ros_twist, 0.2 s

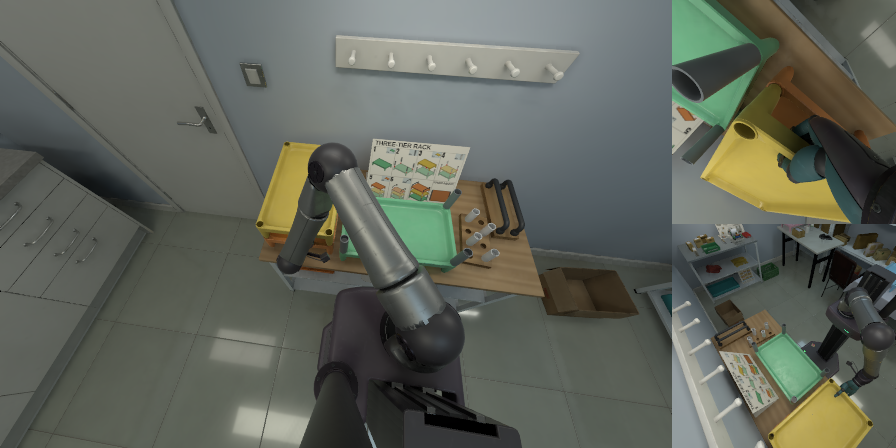R 419 318 182, 100 0 -4, -4 -2 -100, 0, tips 16 49 120, 20 62 125, 4 62 124, -12 62 121, -27 63 108. Base. Camera 8 166 958, 48 6 -88, 14 -99 0

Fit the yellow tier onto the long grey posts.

twist: {linear: {x: 0.001, y: -0.005, z: 0.132}, angular: {x: 0.02, y: -0.05, z: 0.00}}
gripper: {position: 0.000}
thumb: {thumb_x: 0.000, thumb_y: 0.000, thumb_z: 0.000}
index: {index_x: 0.000, index_y: 0.000, index_z: 0.000}
middle: {middle_x: 0.000, middle_y: 0.000, middle_z: 0.000}
ring: {ring_x: 0.000, ring_y: 0.000, ring_z: 0.000}
little: {little_x: 0.000, little_y: 0.000, little_z: 0.000}
cmd_vel: {linear: {x: 0.000, y: 0.000}, angular: {z: 0.00}}
